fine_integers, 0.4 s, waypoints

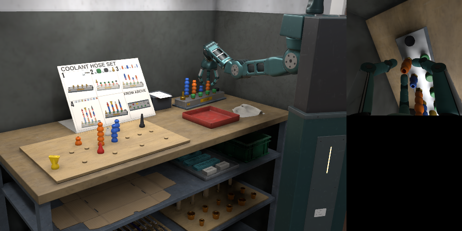R 757 148 99, 24 -6 -97, -92 30 -24, 39, tips 0 -27 152, 25 14 153, -24 14 152. Base. Camera -1176 791 548, 93 -21 -31, -22 -98 2
75679,14781,9942,-17489,24009,-2806,3930,0,-2728,15188,2482,1433,15265,-2417,1395,15206,0,0,0

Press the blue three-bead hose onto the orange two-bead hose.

74444,15992,14487,-18556,22928,-2669,3910,0,-2828,15288,2462,1422,15271,-2492,1413,15209,-3,0,2
